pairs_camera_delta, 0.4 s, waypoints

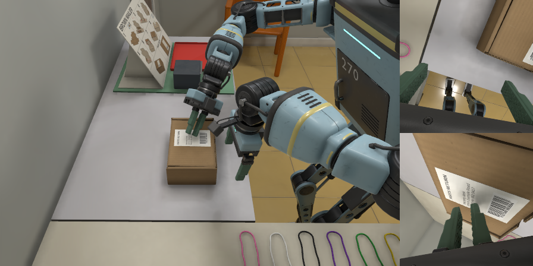R -23 -5 942, -37 93 2, 80 30 52, 14. L 90 64 783, -15 67 72, -16 -74 65, 108. Base. Camera 733, 1 -74 -67

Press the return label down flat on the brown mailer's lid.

R: position x=+32 y=+8 z=+7 rotation rx=-0.2 ry=+0.0 rz=-0.1 | L: position x=+0 y=+0 z=+0 rotation rx=-0.2 ry=+0.0 rz=-0.3 | base forward=+0 left=+0 turn_left=+0.0
